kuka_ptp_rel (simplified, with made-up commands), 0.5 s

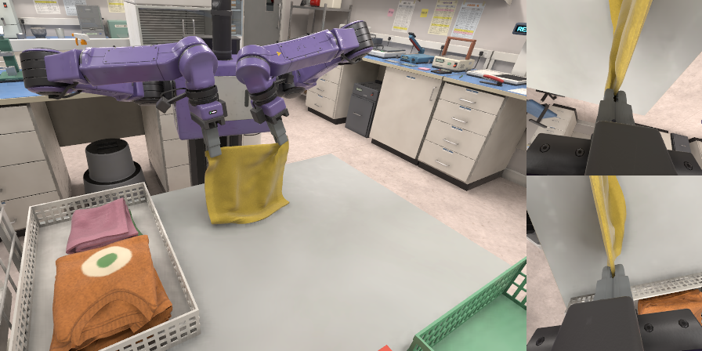R joints 115 49 87 118 -35 -106 3, 416 -113 992, 7 14 -99, 98 17 9, 4. L joints 127 20 75 108 -15 -130 48, 383 79 990, 2 41 -91, -98 -17 -9, 4. Torso joints 647. Base. Camera 1072 -247 1319, -80 32 -51, 35 94 5

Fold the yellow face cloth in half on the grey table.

R: PTP_REL {A1 -2.98, A2 2.48, A3 -3.39, A4 6.85, A5 -2.54, A6 2.94, A7 1.98}
R: GRIP(0.0)
L: PTP_REL {A1 -6.07, A2 0.25, A3 0.24, A4 5.80, A5 -4.28, A6 6.53, A7 1.46}
L: GRIP(0.0)
